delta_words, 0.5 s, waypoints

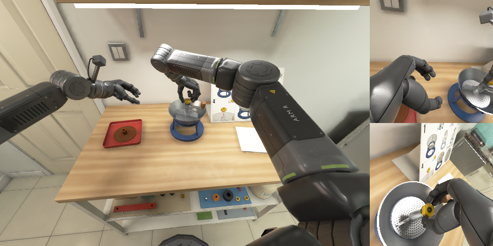R 17 355 548, -2 100 0, 94 2 33, 32, tips 15 23 124, 24 70 125, 6 70 125, -10 41 63, -22 39 59. L -198 310 491, 69 71 18, 25 0 -97, 44, tips 15 -17 124, 24 -76 125, 7 -76 125, -10 -40 66, -22 -39 60. Base. Head -20 41. Camera 553, 1 68 74, 100 -1 0

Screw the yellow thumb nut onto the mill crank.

R down 1 tipaway 1 ccw 26 open 1t500500500i500500500m500499500r500499503l500500500 L left 1 close 1t500500500i500500500m500500500r500500500l500500500 B500500500
